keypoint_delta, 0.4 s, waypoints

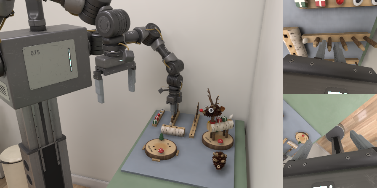R -80 309 756, 0 100 0, -71 0 -70, 110. L 183 728 1456, 0 100 -1, 55 0 83, 23. Base. Camera 1662, -1 38 92, 100 2 0

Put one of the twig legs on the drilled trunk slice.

R500500500 L500500499492500489509501514 B500500500
